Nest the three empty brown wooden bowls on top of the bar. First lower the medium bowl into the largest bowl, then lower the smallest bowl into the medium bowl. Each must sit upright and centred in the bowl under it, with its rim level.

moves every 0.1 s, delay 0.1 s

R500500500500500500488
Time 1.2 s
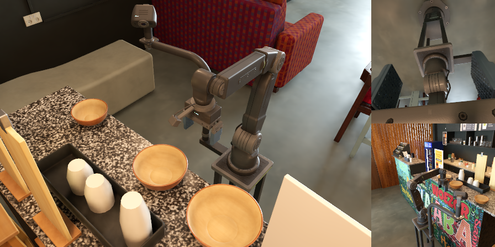C542 R507673424500600500425500566094

R499499496500498501500
R498497490501495502464
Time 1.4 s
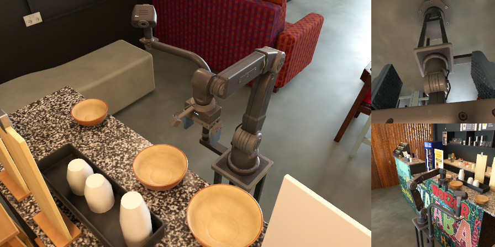C542 R507673422499600500424499565090

R495494481502491505500
R493491473503487507460
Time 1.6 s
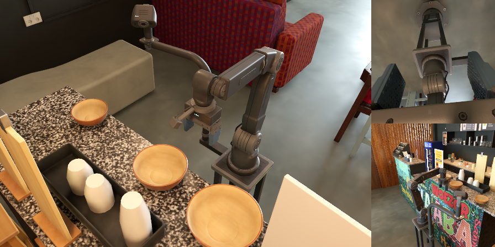C542 R506672419496600501421496561076

R492490468504485508460
R492489466504484508463
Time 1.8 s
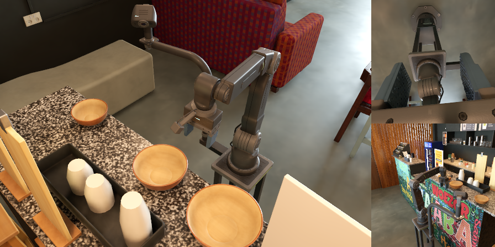C542 R505669413490599504415490551058

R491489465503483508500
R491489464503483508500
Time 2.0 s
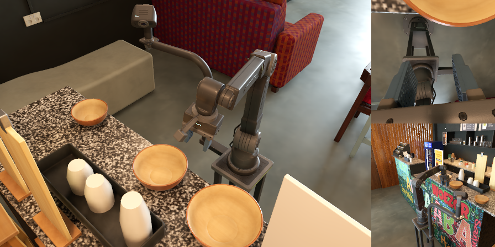C542 R502666403482598505409482537036

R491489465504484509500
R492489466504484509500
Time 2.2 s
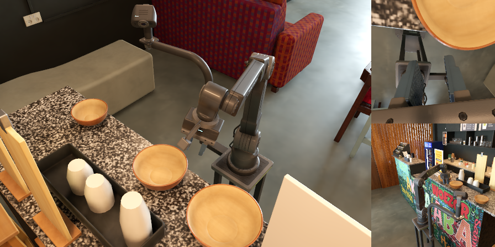C542 R501664396475597505407474525030

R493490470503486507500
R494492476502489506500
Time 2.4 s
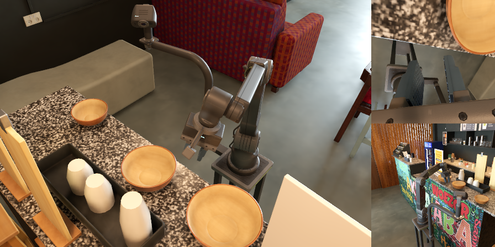C542 R499662389470595505406470515030

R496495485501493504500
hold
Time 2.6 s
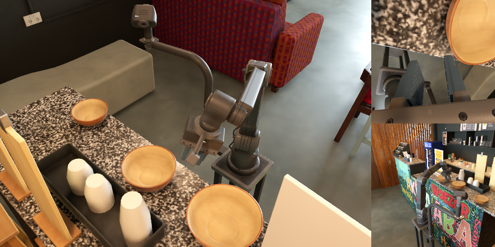C542 R499661387468595504406467511030

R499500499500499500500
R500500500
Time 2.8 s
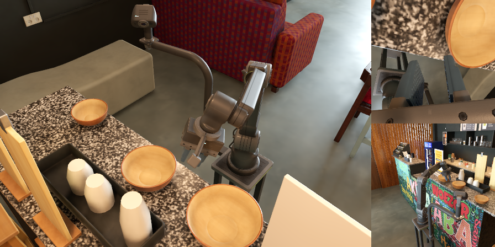C542 R499661387467594504406467511030

R500500500
R494503500
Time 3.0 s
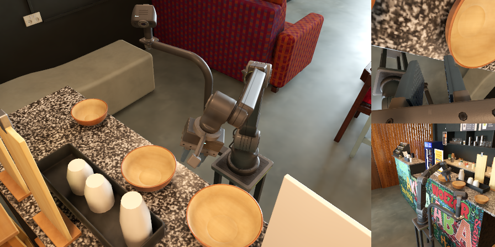C542 R499661387468594504406467510030

R484507499
R477513498
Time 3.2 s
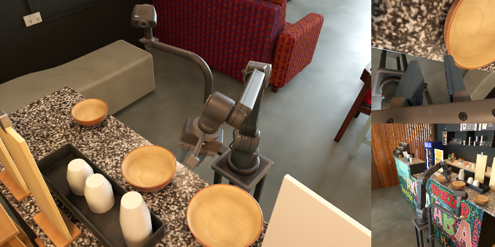C542 R496662387468595504406467511030

R475518498
R480520499
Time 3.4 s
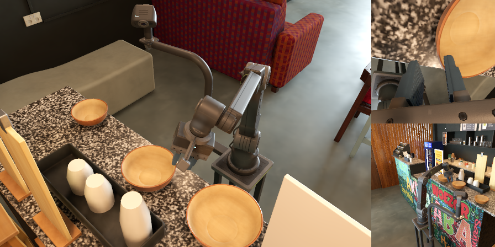C542 R489667386468595504406467511030

R488518499
R495511500
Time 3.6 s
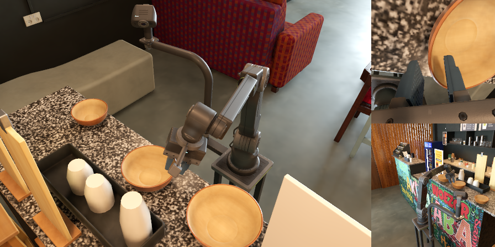C542 R487670386468595504406467511030

R499505500
hold
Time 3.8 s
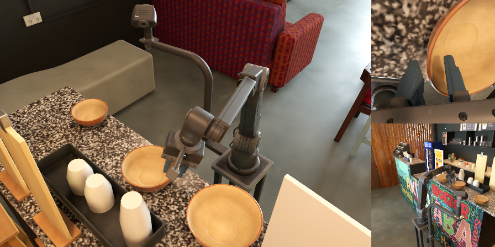C542 R487671386468595504406467511030

R501500500500500500470
hold
hold
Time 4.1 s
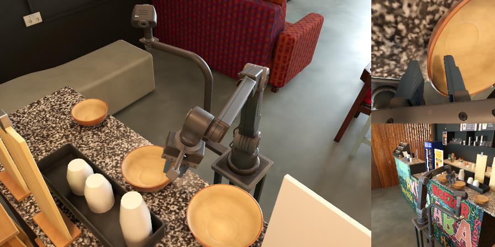C542 R487671386468595504406467511030

hold
hold
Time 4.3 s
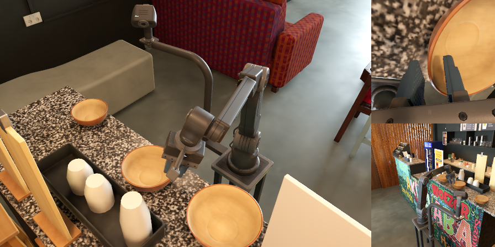C542 R487671386468595504406467511020

hold
hold
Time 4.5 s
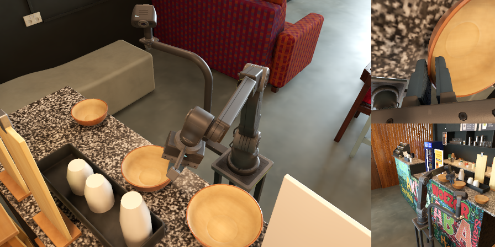C542 R487671386467594504406467511006

hold
hold
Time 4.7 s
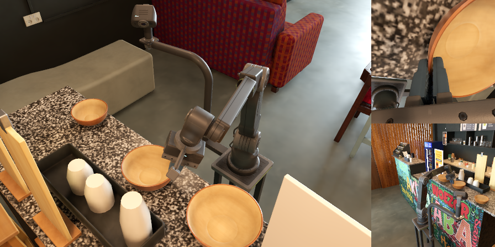C542 R487671386467594504406467511005

hold
R502490498
R506479495500498500500
R514468491500496500500
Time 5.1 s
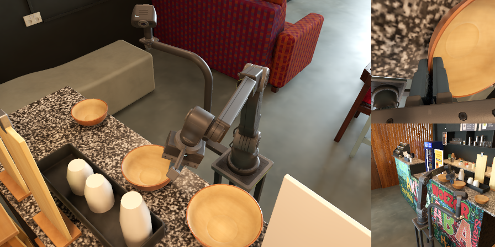C542 R488667385468595504406467510005

R522462486500493500500
R531465480500488500500
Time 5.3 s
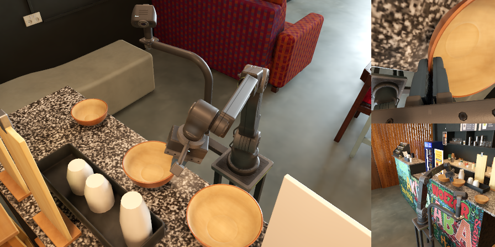C542 R493659382468595502406468505005

R538474477500484501500
R541486475499482500500
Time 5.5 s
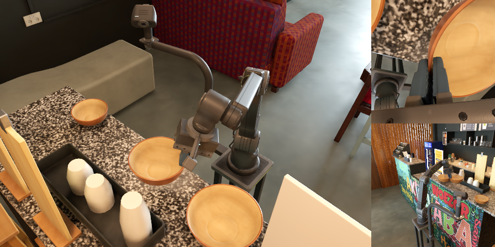C542 R499654379467595500406467497005

R541494475499481500500
R540499475500481500500
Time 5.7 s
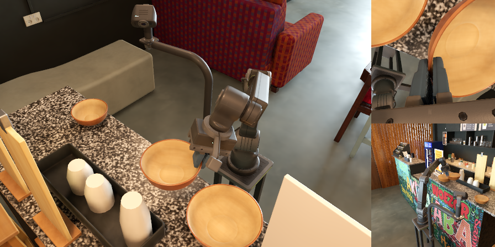C542 R508652373468595495407467485005

R539501475500481500500
R538501475500481500500
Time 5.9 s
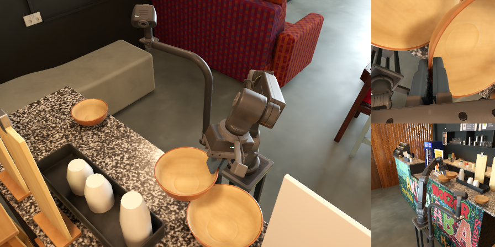C542 R516652368468594491410467471005

R536501476500482500500
R529501480500485500500
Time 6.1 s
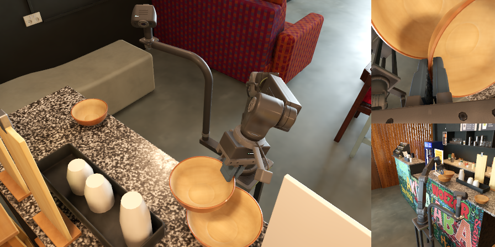C542 R524652363470594486415467459005

R521500485499489500500
R511500492499494500500
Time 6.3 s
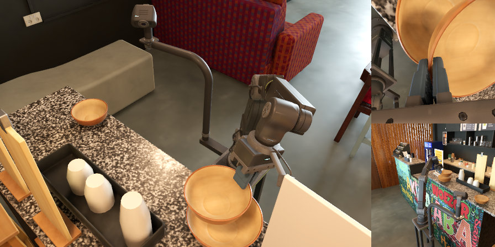C542 R530652359472594483420467450005

hold
R500500500
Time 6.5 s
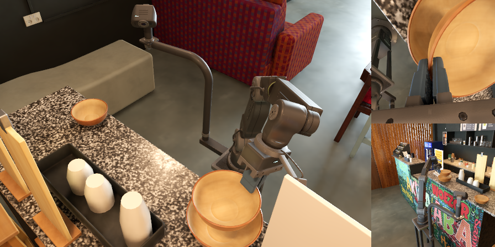C542 R532652358472594482421467448005

hold
R499501500500500499500
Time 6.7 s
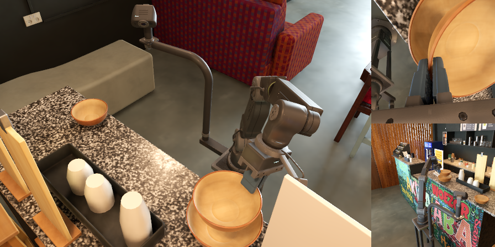C542 R532652358473594482421467448005

R498509499502499497500
R497518498504498496500
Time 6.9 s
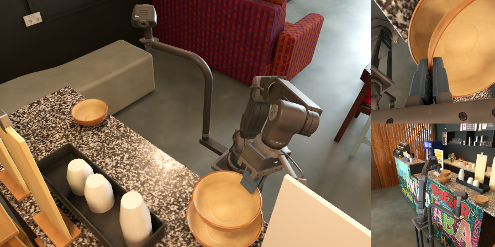C542 R532655357475595483421470447005

R497524498504498496500
R498524499504499496500
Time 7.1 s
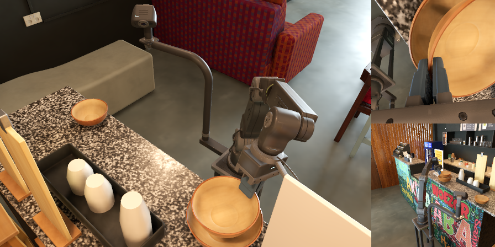C542 R531659357478596485421473445005

R499520500
R500516500501500499500
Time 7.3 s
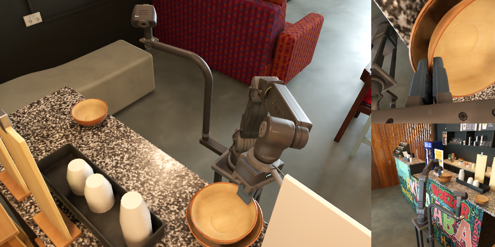C542 R531663357480597488421476444005

R500511500
R500508500
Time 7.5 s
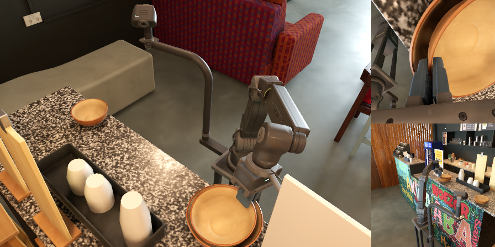C542 R531666357480597488420477444005

R500504500
hold
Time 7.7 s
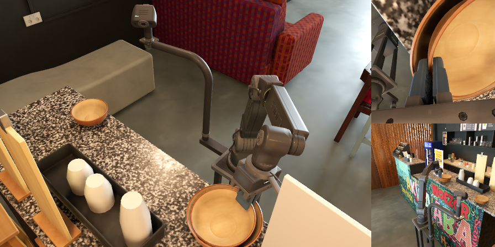C542 R531667357480597487420476444005

hold
R500501500500500499510
R499501500500500499507
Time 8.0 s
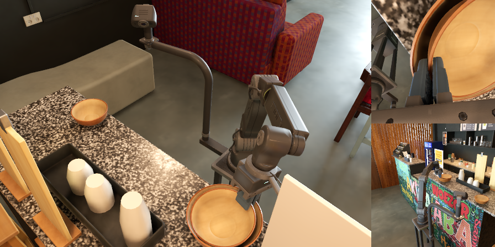C542 R531667357480597487420477444005

hold
hold
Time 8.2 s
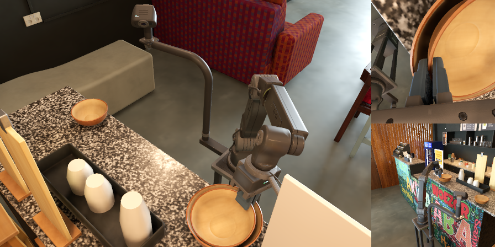C542 R531667357481597487420477444009

hold
hold
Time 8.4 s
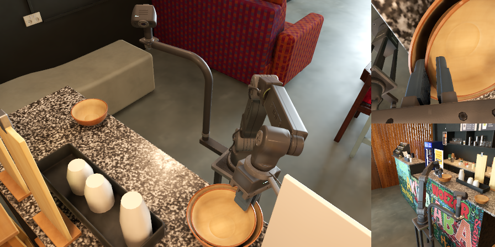C542 R531667357481597487420477444012

R501500500
hold
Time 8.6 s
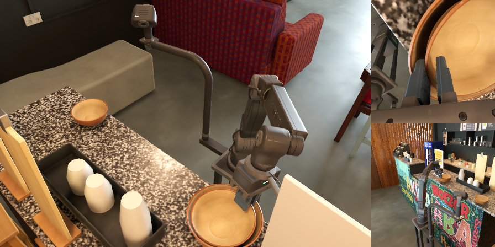C542 R531667357481597487420477444012

hold
R500500500
hold
R501496500
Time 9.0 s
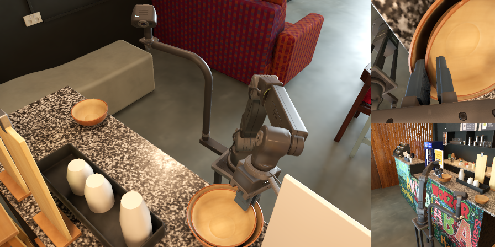C542 R531667357481597487420477444012

R502489501
R502481504
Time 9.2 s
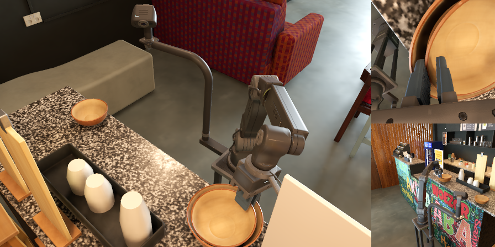C542 R531665357481597487420477444012

R501476507
R492480515500500501508
